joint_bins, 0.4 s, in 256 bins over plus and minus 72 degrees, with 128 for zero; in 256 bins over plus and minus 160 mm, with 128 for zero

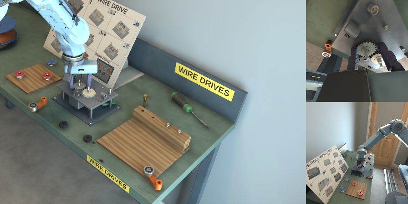R joints -7 46 7 93 -20 48 -48, 612 104 67, 0 -1 -100, 79 -61 0, 47. Torso joints 520. Base. Camera -2 -619 707, 68 44 -59, 62 -77 14

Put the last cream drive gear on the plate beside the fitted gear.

126 126 128 124 127 135 127 155 128 128 128 128
